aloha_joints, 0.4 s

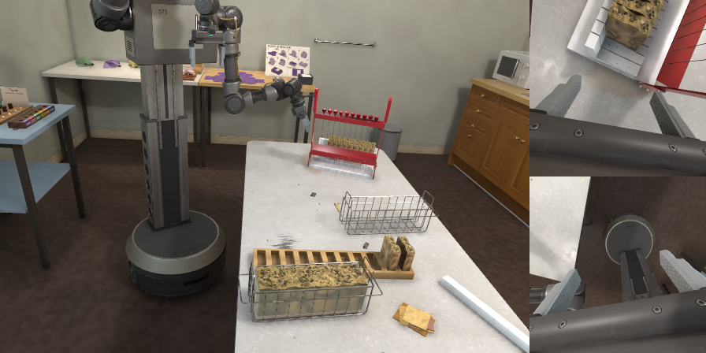R joints 129 -8 -98 120 -57 26 -137, 312 45 494, 0 0 -100, 0 -100 0, 110. L joints 5 -2 65 114 -45 -87 30, 331 583 176, 29 36 -89, 78 -62 0, 96. Torso joints 896. Base. Camera 1667 -582 750, -74 51 -44, 54 84 7
[0.081, -0.026, 1.140, 1.992, -0.779, -1.518, 0.531, 0.87, 2.255, -0.138, -1.718, 2.103, -0.995, 0.453, -2.388, 1.00, 0.896, 0.000, 0.000, 0.000]

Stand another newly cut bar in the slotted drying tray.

[0.241, 0.140, 1.224, 1.716, -0.826, -1.474, 0.289, 0.87, 2.257, -0.140, -1.715, 2.104, -0.995, 0.453, -2.384, 1.00, 0.896, 0.000, 0.000, 0.000]
